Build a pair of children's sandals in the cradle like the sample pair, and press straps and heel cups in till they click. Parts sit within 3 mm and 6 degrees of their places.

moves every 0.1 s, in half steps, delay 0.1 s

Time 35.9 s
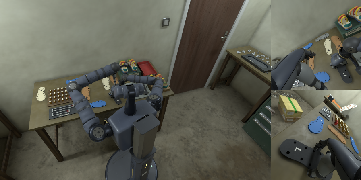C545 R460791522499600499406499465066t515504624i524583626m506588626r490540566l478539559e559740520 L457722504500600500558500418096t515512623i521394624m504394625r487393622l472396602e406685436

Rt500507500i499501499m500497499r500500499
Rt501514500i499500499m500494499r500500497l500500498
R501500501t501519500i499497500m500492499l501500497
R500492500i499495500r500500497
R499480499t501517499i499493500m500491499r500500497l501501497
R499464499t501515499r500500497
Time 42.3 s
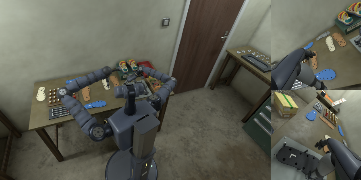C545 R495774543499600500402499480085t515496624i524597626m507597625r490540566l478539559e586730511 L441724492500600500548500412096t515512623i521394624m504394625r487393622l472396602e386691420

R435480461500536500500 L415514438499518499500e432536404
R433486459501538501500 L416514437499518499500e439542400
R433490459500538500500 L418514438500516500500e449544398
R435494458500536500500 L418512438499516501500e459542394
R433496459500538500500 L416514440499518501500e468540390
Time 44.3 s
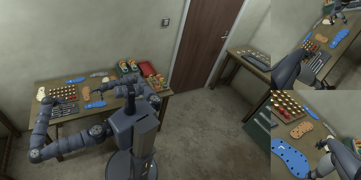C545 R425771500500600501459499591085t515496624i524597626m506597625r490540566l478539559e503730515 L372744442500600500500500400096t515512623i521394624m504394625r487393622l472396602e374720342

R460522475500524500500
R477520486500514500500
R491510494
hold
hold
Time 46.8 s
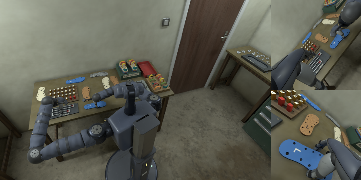C545 R417792495499600501474499596067t515502624i524581626m507587625r490540566l478539559e496739509 L372744441500600500500500400096t515512623i521394624m504394625r487393622l472396602e374720342

Rl501500497
Rt501509500i500499500m500498500r500500497
R500500503i500497499m500496500r500500497l501501498
R500492503r500500497l500500498e500488503
R499478501t500508500i500497500m500495500r500500497l500500498
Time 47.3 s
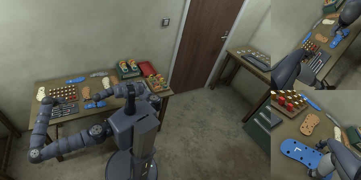C545 R417791495499600500474499596064t516506625i524584625m507586625r490540561l479540556e496739509 L372744441500600500500500400096t515512623i521394624m504394625r487393622l472396602e374720342

R500458500i500497500l500500498
R501444499
R503440500i500497500r500501499l500501498
R506444503500496500500
R517452511501490499500
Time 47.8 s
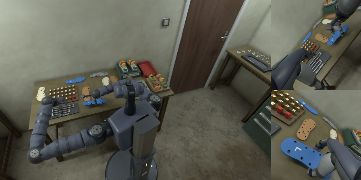C545 R418778495499600501473499596062t515507624i524583625m507586625r490540559l479541553e496732510 L371744441500600500500500400096t515512623i521394624m504394625r487393622l472396602e374720342

R531462520500482500500t500508500i500496500m499495499r500501499e545470531
R548474528500474500500e569476541
R560480537500468500500
R567484541499464499500r499501499l500501500
R569488544499462499500
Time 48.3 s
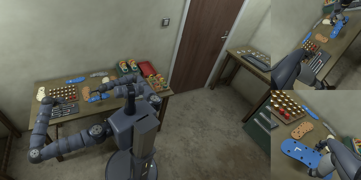C545 R431771503499600501450499587060t515508625i524582625m506584625r490542558l478541552e515727520 L372744442500600500500500400096t515512623i521394624m504394625r487393622l472396602e374720342

R569492544500462500500
R571496542500462500500
R571498542500460500500e617494509
R571498545500460500500
R571498545500462500500
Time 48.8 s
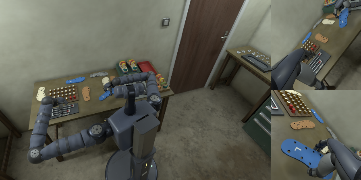C545 R449770514499600501422499563060t515508625i524582625m506584625r490542557l478542552e546727524 L372744441500600500500500400096t515512623i521394624m504394625r487393622l472396602e374720342

R569500544500462500500
R571500542499460499500t499507500i500497500m501495500
R571500542499460499500
R571500545500462500500
R571502545500462500500
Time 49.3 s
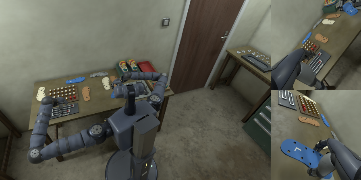C545 R468769526499600500405499532059t515508625i524581626m507583625r490542557l478542552e572727518 L372744441500600500500500400096t515512623i521394624m504394625r487393622l472396602e374720342

R569502544501460499500
R569502544501460499500e549492476
R571504542500460500500
R569506544500460500500t501507500
R565510539500462500500
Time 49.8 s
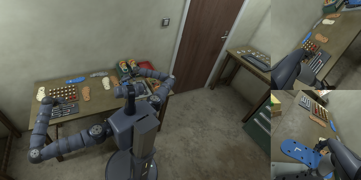C545 R487770538499600500400499497058t515509625i524581626m507583625r490542557l478542552e585726512 L372744441500600500500500400096t515512623i521394624m504394625r487393622l472396602e374720342

R558512535500466500500
R545516528501472499500
R535520521501480499500
R521526513500488497500
R509526506
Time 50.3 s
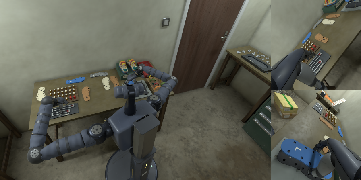C545 R498775545499600500403499475058t515509625i524581626m507583625r490542557l478542552e587728511 L372744441500600500500500400096t515512623i521394624m504394625r487393622l472396602e374720342

R501518501500498500500
R500508500
hold
Rt501507500i499497500m499496500
hold
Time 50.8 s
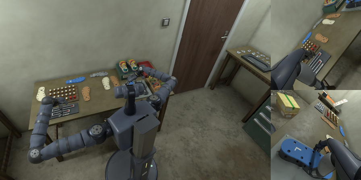C545 R498778545499600500403499474057t515509625i524581626m507583625r490542557l478542552e587729511 L372744441500600500500500400096t515512623i521394624m504394625r487393622l472396602e374720342

R499506501500498500500
R499514501500496500500
R499520501
R500524500
R500526500
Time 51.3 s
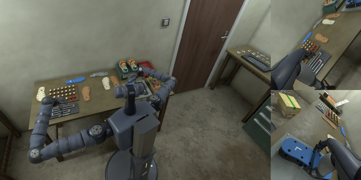C545 R498782545499600500404499472057t516509625i523581626m506583626r490542557l478542552e586730511 L372744442500600500500500400096t515512623i521394624m504394625r487393622l472396602e374720342

R500524500
R500520500
R500516500
Rt499507499m500496499
hold
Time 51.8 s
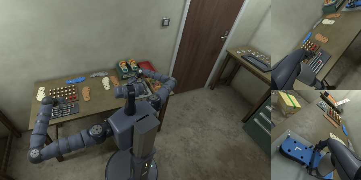C545 R498786545499600500404499472057t516510625i523580626m506582625r490542557l478542552e586731511 L372744441500600500500500400096t515512623i521394624m504394625r487393622l472396602e374720342

hold
hold
R501500499500498500500
R501498499500496500500
hold
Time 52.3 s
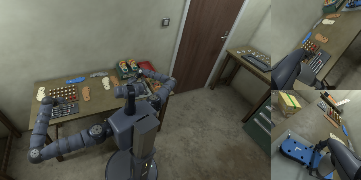C545 R498786545499600500404499471056t515510624i523580626m506582625r490542557l478542552e586732511 L372744441500600500500500400096t515512623i521394624m504394625r487393622l472396602e374720342

R500500500
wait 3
Rt500503500i500499500m500498500
Rt500499500i500500501m500499500
Rt500498500i500502500m500502500
Rt500498500i500503500m500503500
Rt500497500i500504499m500505500
Rt500493500i500509500m500508500r500500502l500500502
Rt500489500i500513500m500511500l501498503
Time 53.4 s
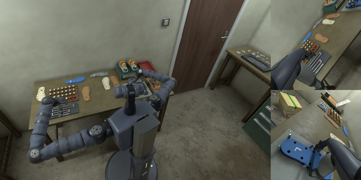C545 R498786545499600500404499471064t515506624i523584626m506587625r490542557l478542552e585732511 L372744442500600500500500400096t515512623i521394624m504394625r487393622l472396602e374720342

Rt500492500r501497504l500499502
Rr501497504l501498503
Rl501498503
Rr500500502l501499503
Rr500500502
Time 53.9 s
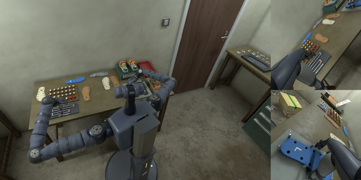C545 R498786545499600500404499471085t515497624i523596626m506596625r491539563l479539557e585732511 L372744441500600500500500400096t515512623i521394624m504394625r487393622l472396602e374720342

Rl500500502
Rr500501501
Rr499501501l500500501
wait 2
Rr500500501
R500486500
R500462500e503482500
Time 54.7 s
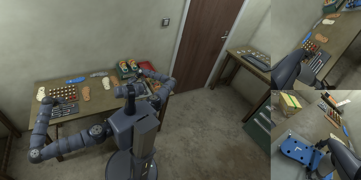C545 R498786545499600500404499471085t515497624i523596626m506596625r490540566l479539559e585731511 L372744442500600500500500400096t515512623i521394624m504394625r487393622l472396602e374720342

R497444503500504500500
R494440509500510500500
R490442518500520500500
R487442530500530500500
R485446535500536500500
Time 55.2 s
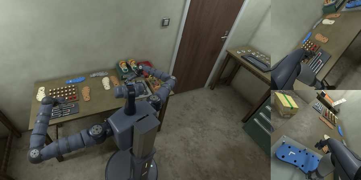C545 R497772548499600500402499481085t515497624i523596626m506596625r490540566l479539559e585727512 L372744441500600500500500400096t515512623i521394624m504394625r487393622l472396602e374720342

R480448537500538500500
R480450537500538500500
R482452538500538500500
R482454538500538500500
R479454538500538500500
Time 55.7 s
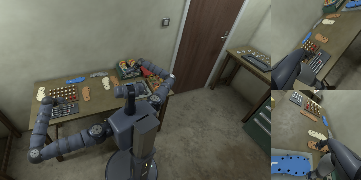C545 R492758558499600500401499516085t515497624i523596626m506596625r490540566l479539559e581723514 L372744441500600500500500400096t515512623i521394624m504394625r487393622l472396602e374720342

R480454540501540499500
R482456538501538499500e475476511
R480456537501538501500
R480456537501538501500
R485462533500532500500
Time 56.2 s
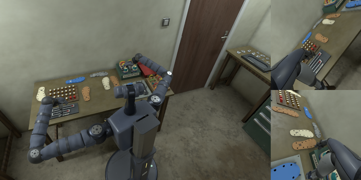C545 R487746568499600500413499550085t515497624i523596626m506596625r490540566l479539559e573718518 L372744441500600500500500400096t515512623i521394624m504394625r487393622l472396602e374720342

R489470526500526500500
R493482516500516500500
R496490507
R499498501501502499500
hold
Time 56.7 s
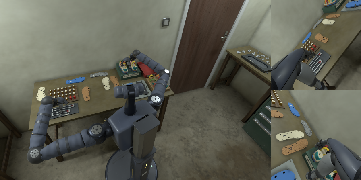C545 R484741573499600500422499563085t515497624i523596626m506596625r490540566l479539559e569715519 L372744441500600500500500400096t515512623i521394624m504394625r487393622l472396602e374720342

hold
hold
B502500504
B507500514
B514500530
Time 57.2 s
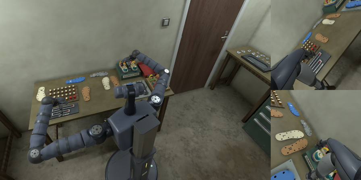C545 R483741573500600501422499563085t515497624i523596626m506596625r490540566l479539559e567715521 L371744441500600500501500400096t515512623i521394624m504394625r487393622l472396602e375720341

L494502500 B522501547
R492502500 B528502560
R492502500500498500500 L494502497 B533502568
R496500499 B535502570
L501500499 B535502571
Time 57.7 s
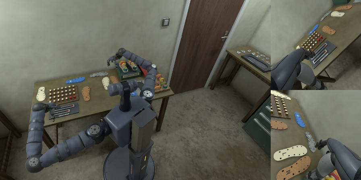C545 R439741576499600501411499546085t515497624i523596626m506596625r490540566l479539559e529716543 L355744424500600500521500402096t515512623i521394624m504394625r487393622l472396602e380720325

B533502570
B530502564
B526502553
B519501539
R504498501 L503498503 B512501522
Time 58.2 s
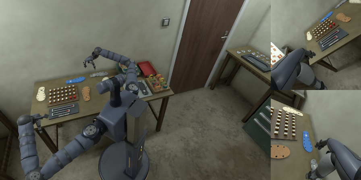C545 R388741567499600500403499524085t515497624i523596626m506596625r490540566l479539559e486716555 L342745400500600500543500410096t515512623i521394624m504394625r487393622l472396602e388720311

R508498503 B504500510
R508498503 B500500512
L503498500 B499500522
R499498496 B500500528
L497502497 B500500519
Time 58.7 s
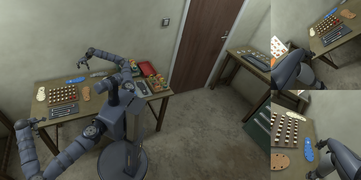C545 R378741562499600500402499517085t515497624i523596626m506596625r490540566l479539559e477716556 L343744392500600500549500413096t515512623i521394624m504394625r487393622l472396602e394720306

R499500501500502500500
hold
hold
hold
R499500496
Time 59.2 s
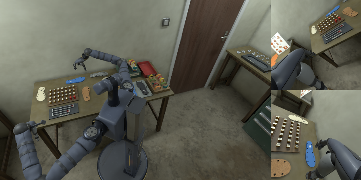C545 R374741560499600500401499516085t515497624i523596626m506596625r490540566l479539559e475716556 L343744389500600500550500414096t515512623i521394624m504394625r487393622l472396602e395720305

hold
hold
R493510507500508500500
R483520511500518500500
R473530516500528500500
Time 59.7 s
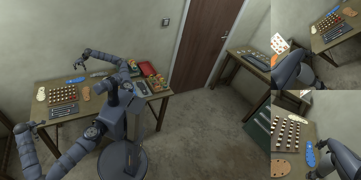C545 R373742560499600500402499520085t515497624i523596626m506596625r490540566l479539559e474716556 L343744389500600500550500414096t515512623i521394624m504394625r487393622l472396602e395720305

R468536521500534500500
R466540526500538500500
R466540526500538500500
R466540526501538501500
R465538524501538501500
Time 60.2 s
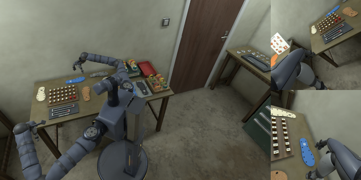C545 R365752567499600500413499550085t515497624i523596626m506596625r490540566l479539559e465718553 L343744389500600500550500414096t515512623i521394624m504394625r487393622l472396602e395720305

R465540524500538500500
R465542524500538500500
R466544526500538500500e449506478
R468546524501538499500
R468546524503538500500
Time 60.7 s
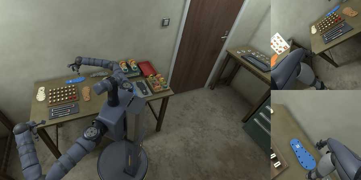C545 R356763573499600500436500577085t515497624i523596626m506596625r490540566l479539559e451720548 L343744389500600500550500414096t515512623i521394624m504394625r487393622l472396602e395720304

R469548523501536501500
R475546517501528501500
R483540511500520500500
R493524504500510500500
hold
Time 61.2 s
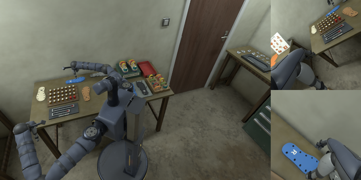C545 R349775578500600500458500591085t515497624i523596626m506596625r490540566l479539559e440725541 L343744389500600500550500414096t515512623i521394624m504394625r487393622l472396602e395720304

hold
R501498501
hold
hold
R500516500
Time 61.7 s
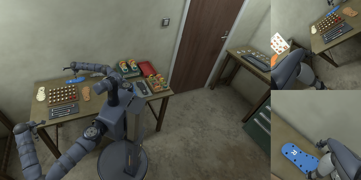C545 R349775578500600501458499591085t515497624i523596626m506596625r490540566l479539559e440725541 L343744389500600500550500414096t515512623i521394624m504394625r487393622l472396602e395720304

R500534500
R497550500500502500500
R497556500
R499552499
R500542500
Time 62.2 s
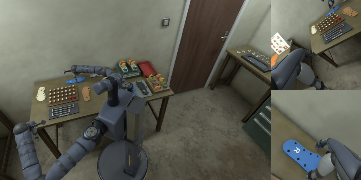C545 R349787578500600501459499591085t515497624i523596626m506596625r490540566l479539559e439731539 L343744389500600500550500414096t515512623i521394624m504394625r487393622l472396602e395720304

R500528500
R500518500e499500499
R500508500
hold
hold
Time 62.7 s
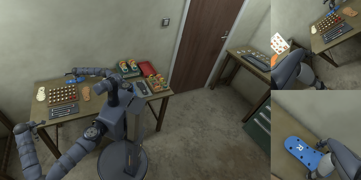C545 R349792578499600501459499591085t515497624i523596626m506596625r490540566l479539559e438732539 L343744389500600500550500414096t515512623i521394624m504394625r487393622l472396602e395720305

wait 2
Rt500505500i500498499m500496500
Rt500513500i500490499m500488500
Rt500513500i500489500m500488500
Rt500512500i500487500m500488500
R500502500t500499500i500487500m500501500
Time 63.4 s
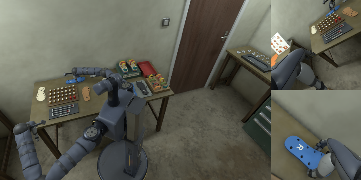C545 R349792578499600501459499591066t515505624i523585625m506588625r490540566l479539559e438732539 L343744389500600500550500414096t515512623i521394624m504394625r487393622l472396602e395720305

Rt500502500i500501500m500499500
Rt500509500i500501500m500498499r500501498l500501499
Rt501512501m500497500r500500497l501500497
Rt501510500i500497500m500496500r500500497l501500497
Rr500500497l501500497
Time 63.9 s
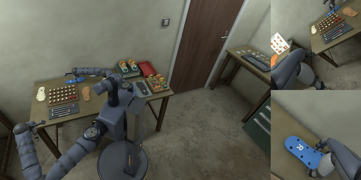C545 R349792578499600501459499591065t515507625i524585625m506588625r490540563l479539557e438732539 L343744389500600500550500414096t515512623i521394624m504394625r487393622l472396602e395720305

R500500503r500500497
R501492501r500500497l500500498
R500480500t500507500r500500497l500500498
R500460500
R500446500
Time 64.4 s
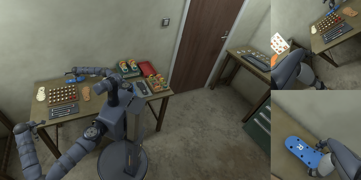C545 R349788578500600501459499591063t515508624i524584625m506587625r490540559l479539554e439730539 L343744389500600500550500414096t515512623i521394624m504394625r487393622l472396602e395720305

R501440499500498500500t500507500i499495500m500494499r500501499l500501499
R503444497500496500500
R510448496500490500500
R517456491500482500500t500508500i500497500m500496500r500501499l500501499
R524458490500474500500
